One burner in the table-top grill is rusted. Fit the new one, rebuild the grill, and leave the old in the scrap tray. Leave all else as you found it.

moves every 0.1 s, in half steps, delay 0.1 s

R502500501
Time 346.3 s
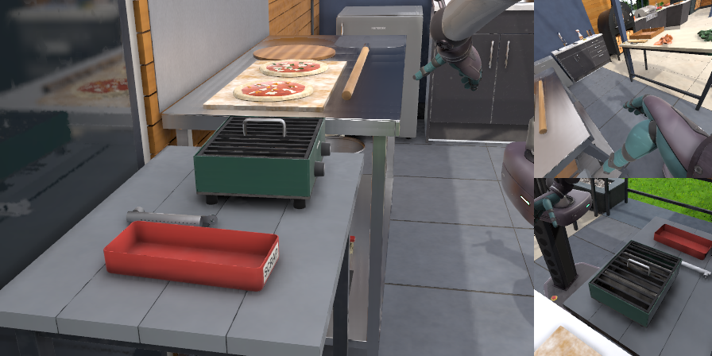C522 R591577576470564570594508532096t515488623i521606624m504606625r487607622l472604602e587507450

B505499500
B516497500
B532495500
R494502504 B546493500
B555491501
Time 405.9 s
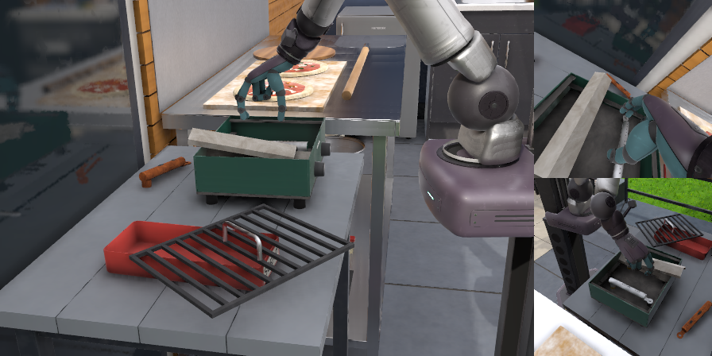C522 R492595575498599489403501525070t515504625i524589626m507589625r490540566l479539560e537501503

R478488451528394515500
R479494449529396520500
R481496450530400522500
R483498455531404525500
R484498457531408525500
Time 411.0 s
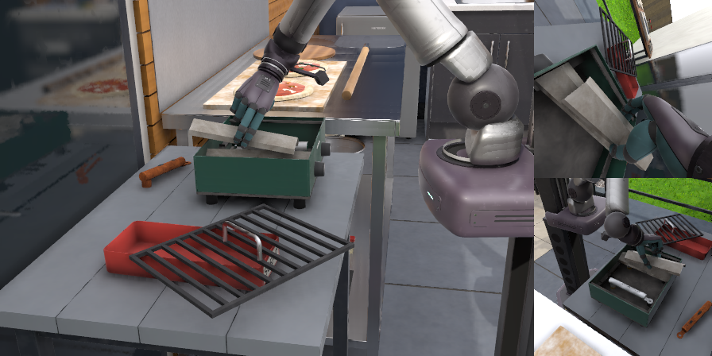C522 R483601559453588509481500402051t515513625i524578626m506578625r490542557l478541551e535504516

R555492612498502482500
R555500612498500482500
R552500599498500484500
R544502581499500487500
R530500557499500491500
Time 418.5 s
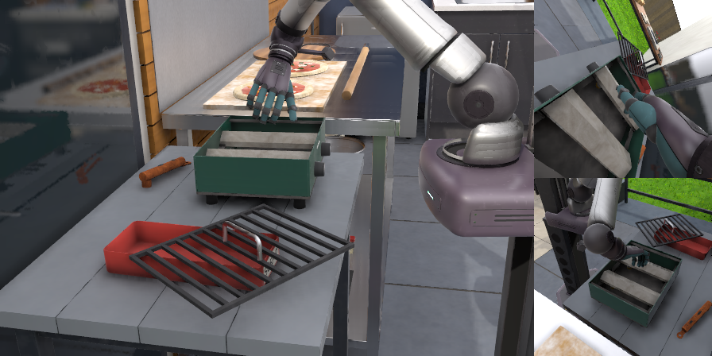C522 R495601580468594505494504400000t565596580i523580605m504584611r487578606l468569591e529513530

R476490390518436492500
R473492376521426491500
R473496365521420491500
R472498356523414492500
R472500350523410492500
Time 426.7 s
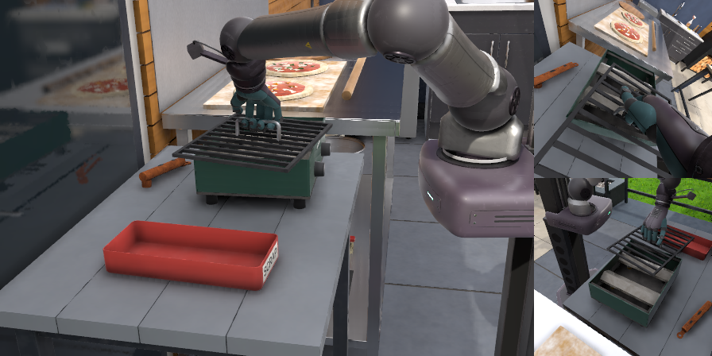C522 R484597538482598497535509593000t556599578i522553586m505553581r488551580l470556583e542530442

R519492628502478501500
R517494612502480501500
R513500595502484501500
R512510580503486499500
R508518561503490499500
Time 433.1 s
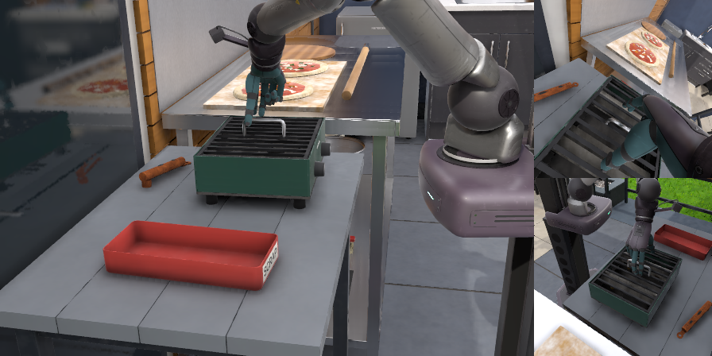C522 R488595570483598494512508599096t518488623i524606624m506606625r490541568l478540561e532513469

R499498502501500503500t498505501i500495501m501493500r500500499
R490496503499506513500t499512501i500488501m501487500
R479492505499514525500t500512501i500486501m500488500
R466486506498522538500t500513500i500488500m500488500
R456480509497528546500t500512500i500488500m500488500
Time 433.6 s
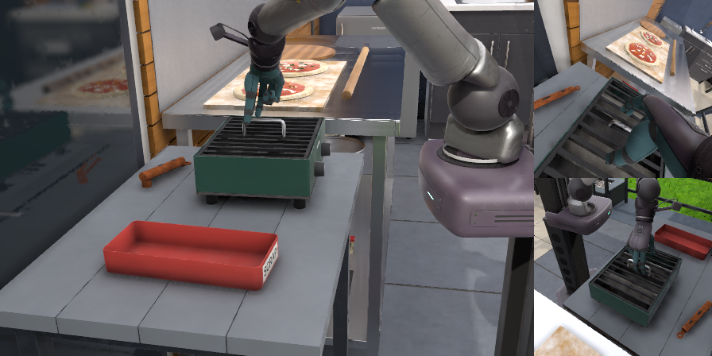C522 R486594570475597494515510598079t515500624i524593626m506594625r490540566l478539560e533513469

R449474510495532556500t500512500i500489500m500488500
R444468512493536564500t500513500i500488500m500488500
R439462513488542570500t500511500i500488500m500488500
R437458514484546575500t500510500i500495500m500495500
R434454515479550582500t500502500i500495500m500495500
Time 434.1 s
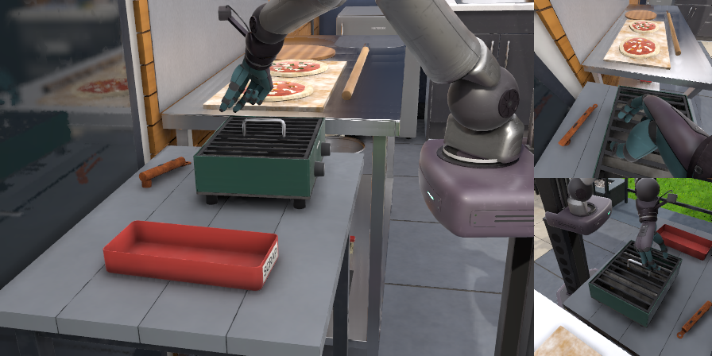C522 R473588572439579500531524592042t515518624i524575626m506575625r490540566l478539560e534511471

R434450515473554586500t500502500
R435450518469558591500t500502499i500497499e507484520
R435448518464560593500t501514497i499492498m500493498r500500498l501501498e506486524
R437452519458562597500t500504500i500498500m500498500r500500499l501500499e504484527
R439454519453564600500t501510499i500495500m500495499r500500498l500500498
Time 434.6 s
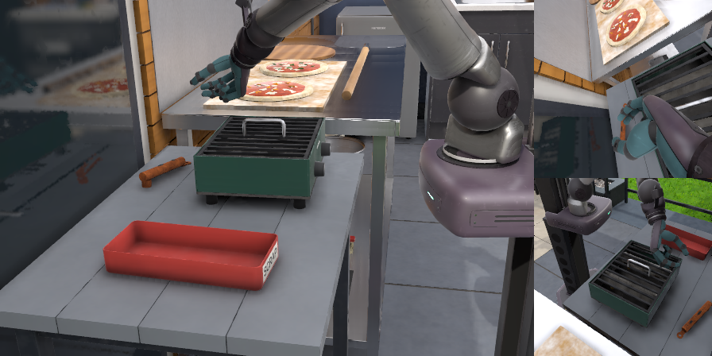C522 R458577575408534519537561570026t516527623i523568624m506569624r490540565l479539559e536508474

R445460521446566601500t499494501i501504501m500503501r500500501l500500501
R447468520441568602500l500500501
R451480522436570604500
R452490520434570605500
R456504519430572604500
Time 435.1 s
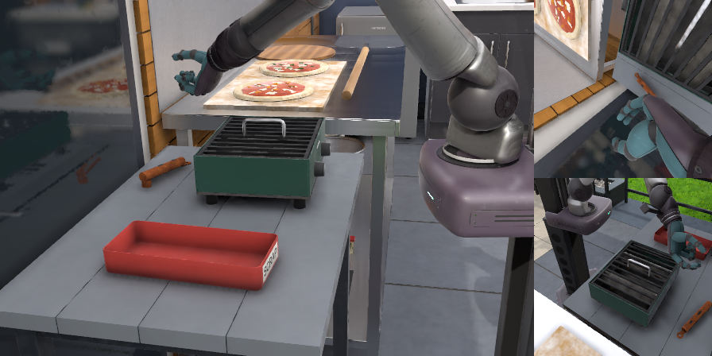C522 R447568581419487557504596528032t515523624i524571625m506571625r490540566l479539559e533509477

R459518518428572603500
R463532518427572600500
R466546517426572598500
R467560513426572596500
R469568514428572592500
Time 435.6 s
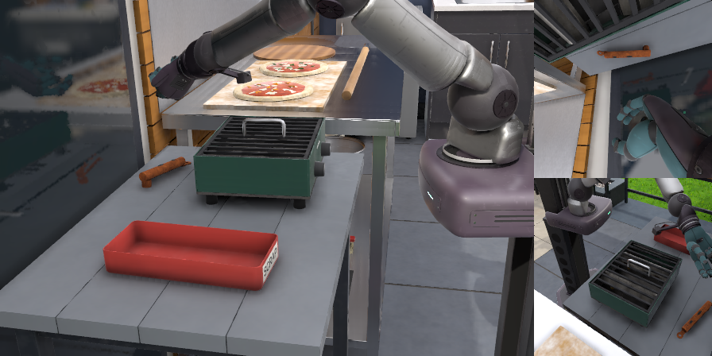C522 R441573586470486594444583494033t515523624i524571625m506571625r490540566l479539560e523520476

R470578510429570588500
R473582509431570585500
R474586505434568577500
R477588504438566572500
R478588502441562565500
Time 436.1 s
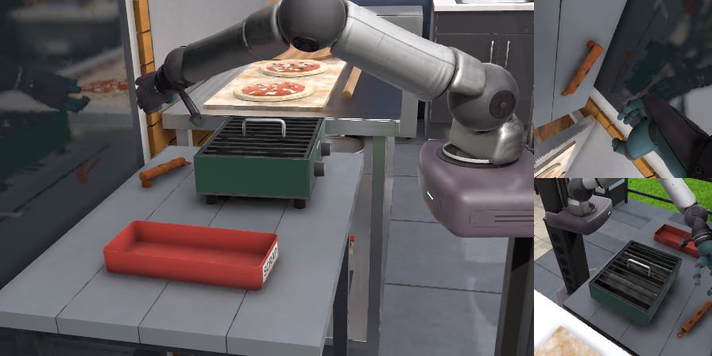C522 R437590588514529595407536503033t515523624i524571625m506571625r490540566l479539560e514532480

R480584501445560560500
R483578500449556553500
R484572498453552548500
R484564498461546541500
R488554498465538534500
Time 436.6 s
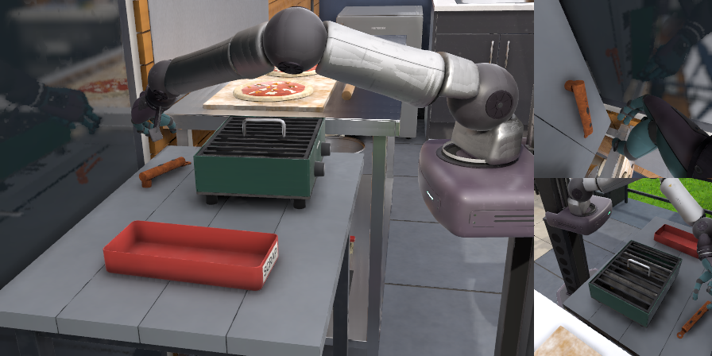C522 R433607587528567568406506533033t515523624i524571625m506571625r490540566l479539560e508541487

R492536499477526521500
R498518499487514512500
hold
hold
hold
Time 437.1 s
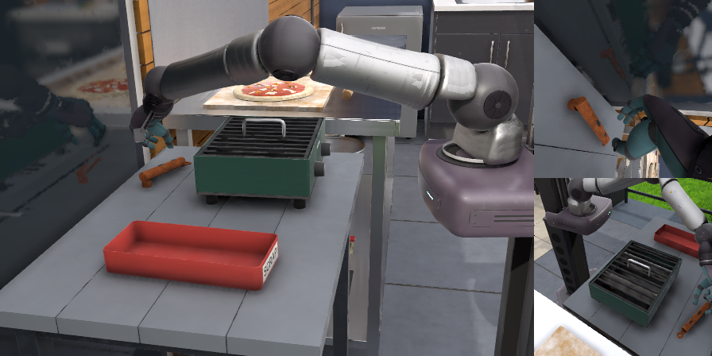C522 R432614586528579555411500546033t515523624i524571625m506571625r490540566l479539560e506545491

R502518501
R502536501
R502558501
R501566503
R501564503
R502556501
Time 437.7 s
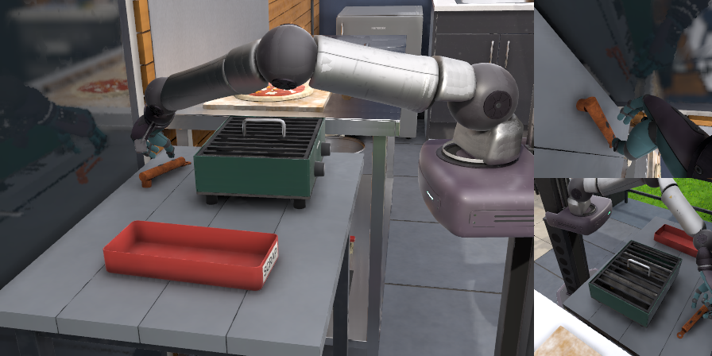C522 R432621586528579555411500546033t515523624i524571625m506571625r490540566l479539560e505549491

R502538501
hold
hold
hold
hold
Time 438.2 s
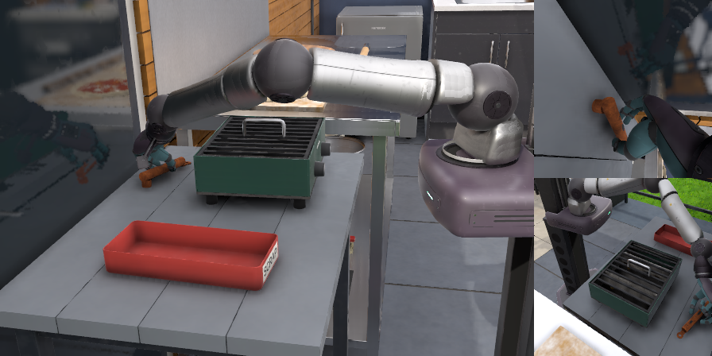C522 R432628586528579555411500546033t515523624i524571625m506571625r490540566l479539560e504554491

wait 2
Rt500511500i500488500m500489500
Rt500503500i500498500m500499500
Rt501511498i499495498m500495498r500500498l500500498
Rt500503500i500495500m500495500r499500500l501500500
Rt500502501i500496501m500496501r500500501l500500501
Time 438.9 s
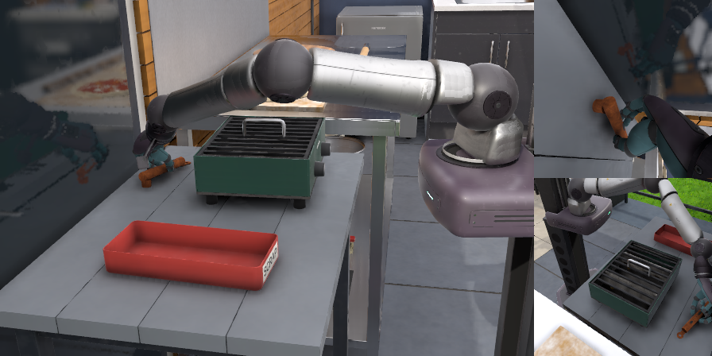C522 R432628586528579555411500546022t515529624i524566625m506567625r490540566l479539559e504554491

Rt500495501i500503501m500500501l500500501
Rt501507498i499500499m500500499r500500499l500500499
Rt502517494i499494497m499495497r500500497l501500497
Rt502525492i498487496m499488495
Rt501518495i499489497m499489496r500500497l501500497
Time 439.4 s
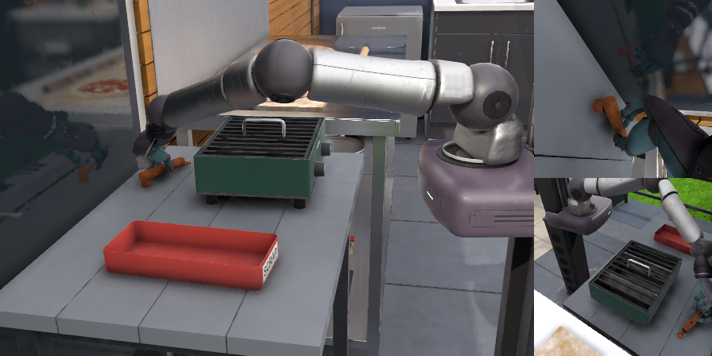C522 R432628586528579555411500546017t515532623i524564625m506564625r490540565l479539558e504554491

Rt501516495r500500497
Rt501517494m500491497l500500498
Rt502518494r500500497l500500498
Rt502519494i498490497l500500498
hold
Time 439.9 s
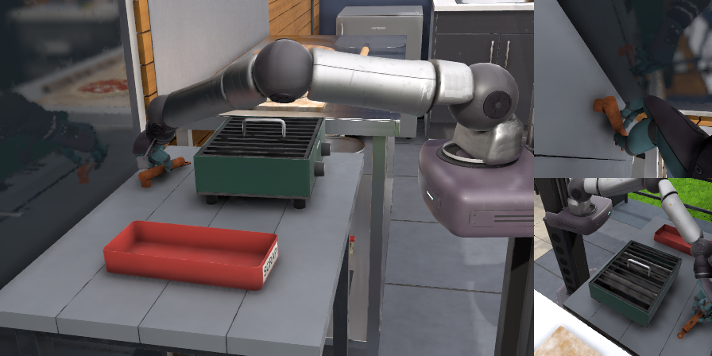C522 R432628586528579555411500546015t515532624i524563625m506562625r490540560l479539554e504554491

Rt501520493m500490496r500501497l500501498
Ri498489497
hold
Rt502521492i498489496r499501499l500501499
R503500499
hold
Rr500502499l500501499
hold
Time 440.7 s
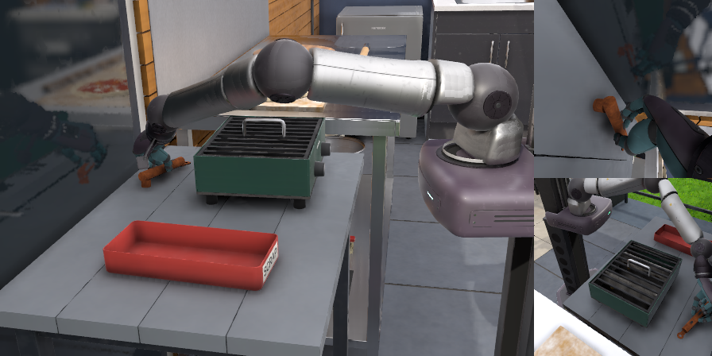C522 R432628586528579555411500546015t515532624i523563625m507562625r490542557l478541551e504554491

hold
R505478493
R508454484
R512418470502498501500
R514392458504496500500
R518378443507490498500
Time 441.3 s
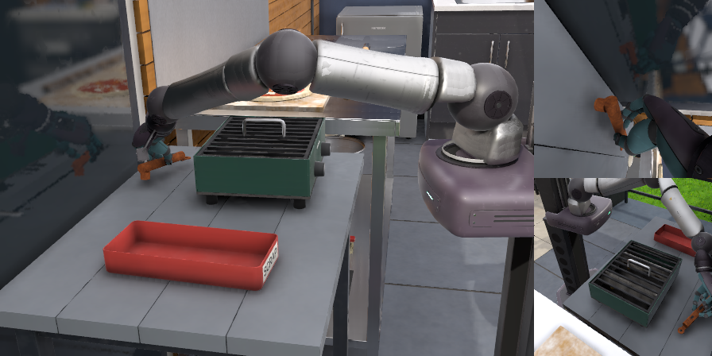C522 R433621583528579555411500546015t515533624i523563625m507562625r490543556l478542551e505550489

R523378430510484497500
R532396407512476496500
R537418388515468495500
R544448371515462495500
R545472361514454492500
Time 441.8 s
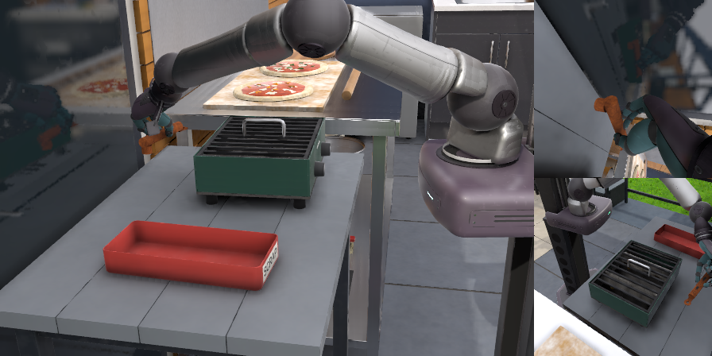C522 R437601567521574564405498532015t515533624i523563625m507562625r490543556l478542551e516533474

R549490356512448492500
R549496356510442491500
R552500355506436490500
R551500357504430489500
R552500359500424489500
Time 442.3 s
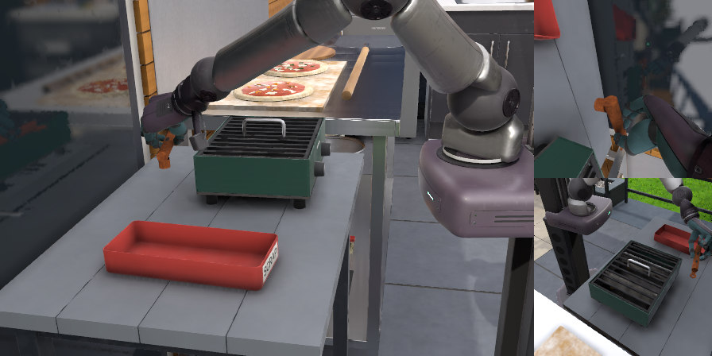C522 R446598539498568574400502496015t515533624i523563625m507562625r490543556l478542551e534519459

R552500359498420489500
R552500359494416489500
R550498359491414490500
R549494362488414493500t500521492
R546490365487416495500
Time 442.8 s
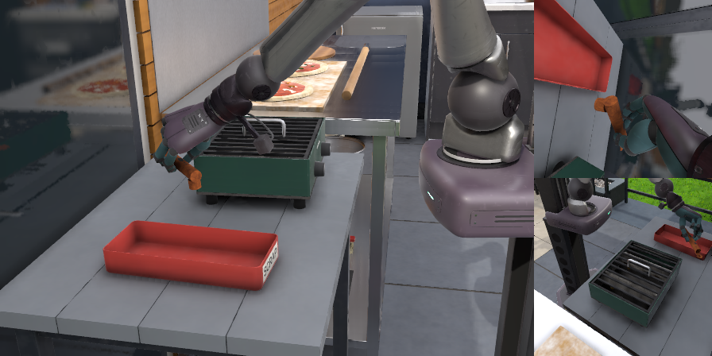C522 R455600511466571562417509444015t515533624i523563625m507562625r490543556l478542551e552498474

R545490367486420497500e535462638
R544498369484424496500e518480610
R540524387485430494500
R533552410485438494500
R523570440488454493500
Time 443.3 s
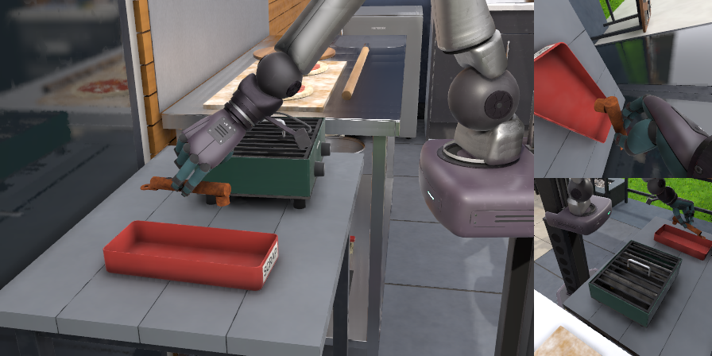C522 R462601485443576532457505410015t515533624i523563625m507562625r490543556l478542551e557490499

R513570466491472496500
R508550486494486498500
hold
hold
hold
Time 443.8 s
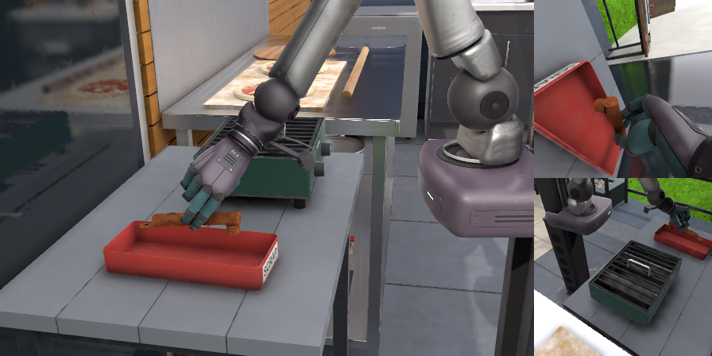C522 R464611478441578518472502404015t515533624i523563625m507562625r490543556l478542551e547494502

R501500503
hold
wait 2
R501514503
R501532503499500502500
R500552504499500504500
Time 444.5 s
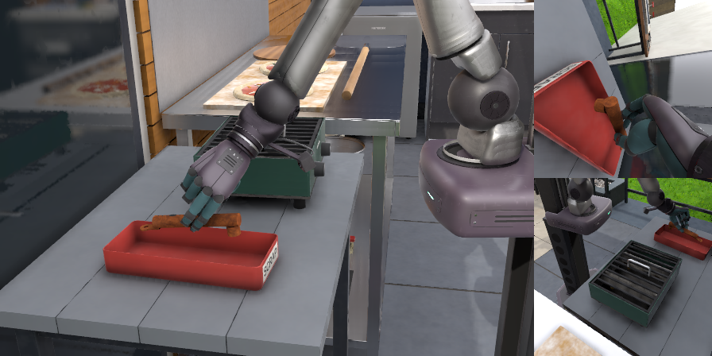C522 R464613478441578518472501404015t515533624i523563625m507562625r490543556l478542551e547495502

R500562504500500506500
R500560504
R500554504500500506500
R501542503
R501532503
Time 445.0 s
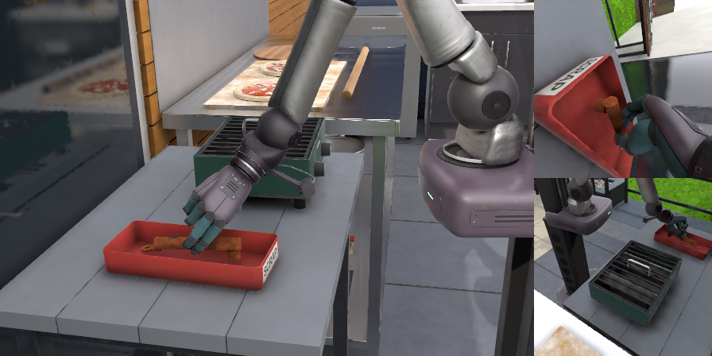C522 R464624479438577518473500404015t515533624i523563625m507562625r490543556l478542551e537501498

Rt502521493
hold
R502502501
hold
hold
hold
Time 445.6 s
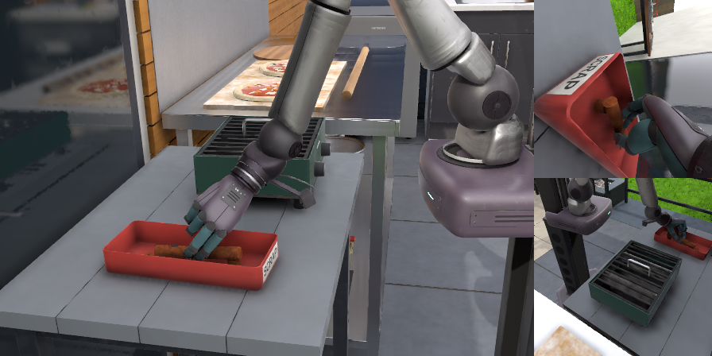C522 R464627479438576518472500404015t515532624i523563625m507562625r490543556l478542551e533504497

Rt501516495i499492498m499492497
R504492501t500505498i500497499m500497499
R504472501t500499500i500501500m500501500
R504448501t500497500i500503500m500503500
R501418503t500496500i500505500m500505500
R503398503t500490500i500510500m500510500r500498504l501498504
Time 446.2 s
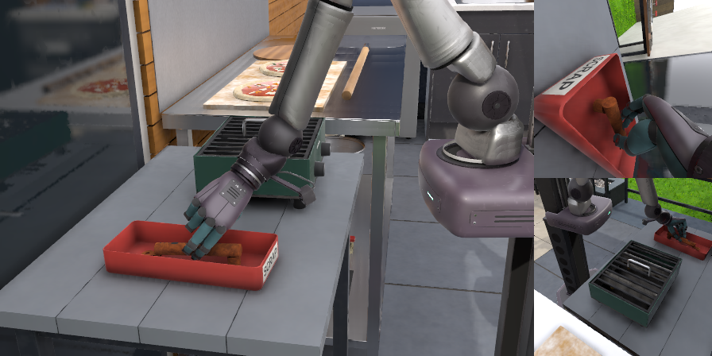C522 R464624479438576518473500404019t515530624i524565625m506563625r490543556l478542551e536502498

R507384505i500507500m500508500r500499503l500499503
R518380505r500498507l501498506
R534378507r500500504
R548380510r500500504l500500503
R564386512r500500502l500500502
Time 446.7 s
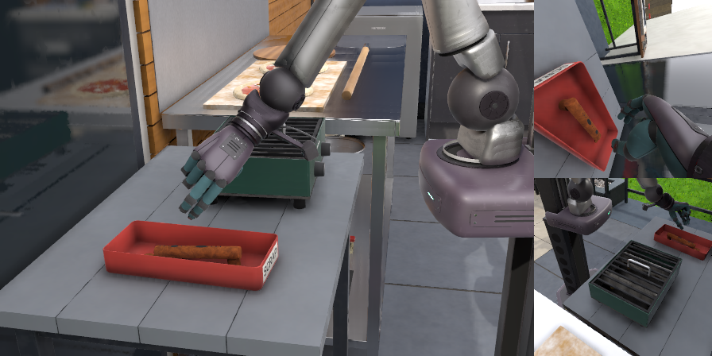C522 R466603479438576517473500404037t515521624i524573625m506573625r490541562l479539556e555491503

R570394514r500500502l500500502
R566414513
R554432510r500499501
R535458505r500499501
hold
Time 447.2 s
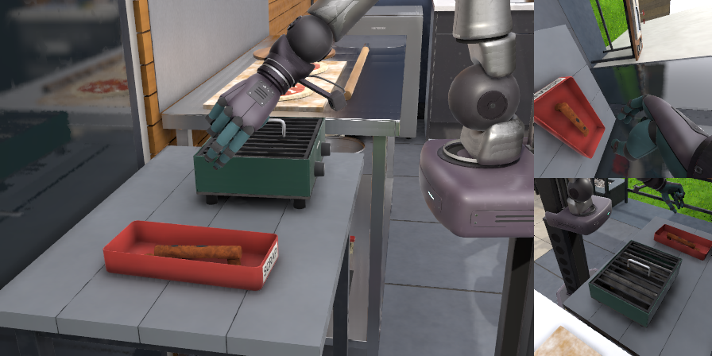C522 R478584481437576518473500404037t515520624i524573625m506573625r490541565l478540559e581484504

R507492503
hold
hold
hold
hold
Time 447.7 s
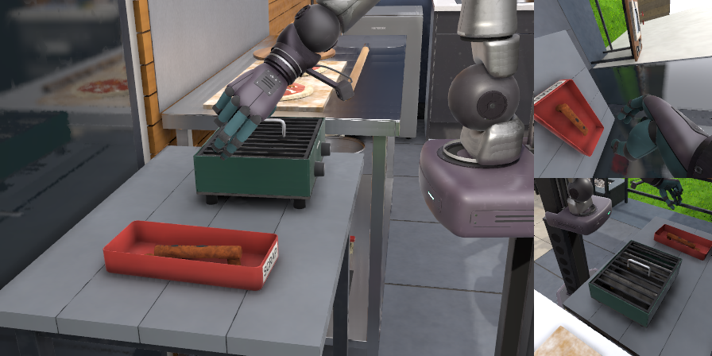C522 R480581482438576518473500404037t515520624i524573625m506573625r490540565l478540559e585484503

hold
hold
hold
hold
hold
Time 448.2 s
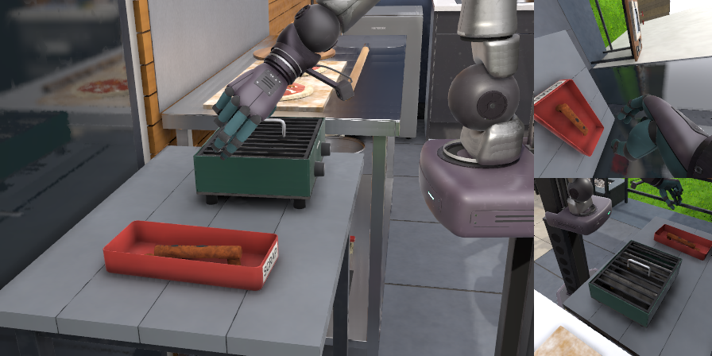C522 R480581482438576518472500404037t515520624i524573625m506573625r490540565l478540559e585484503

hold
hold
hold
hold
hold
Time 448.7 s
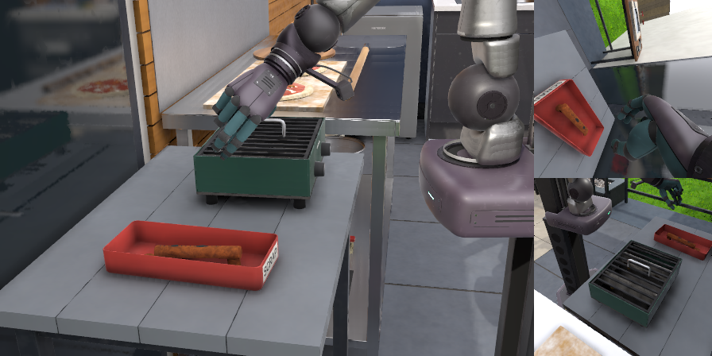C522 R480581482438576518472500404037t515520624i524573625m506573625r490540565l478540559e585484503

done
